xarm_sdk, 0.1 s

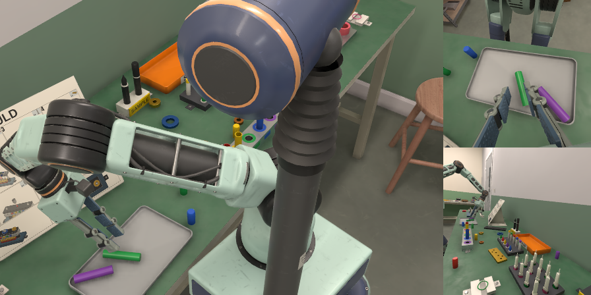R 347 161 67, -43 -31 -85, -59 81 0, 31. Base. Camera -313 525 1051, 48 -52 -70, -73 -68 1
arm.set_servo_cartesian([346.8, 161.5, 67.2, 179.7, -32.2, -143.5])
arm.set_gripper_position(188)
base.move(0.0, 0.0, 0.0)

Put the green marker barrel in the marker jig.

arm.set_servo_cartesian([345.8, 169.6, 60.8, 179.6, -32.2, -143.3])
base.move(0.0, -0.1, 0.0)
